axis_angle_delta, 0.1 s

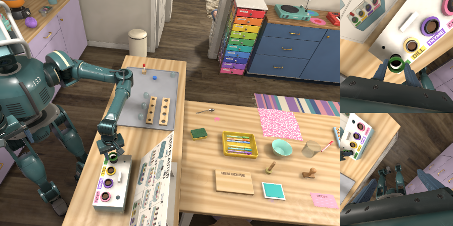R 383 -165 378, 0 0 -100, 0 -100 0, 110. L 495 140 125, -1 -1 -100, -34 -94 1, 43. Base. Camera 1055 -180 1084, -42 55 -72, 74 66 7

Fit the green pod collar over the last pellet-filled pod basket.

right position: 0.0 0.0 0.0
left position: 0.0 0.2 -0.5; gripper: 4.1
base: 0.0 0.0 0.0
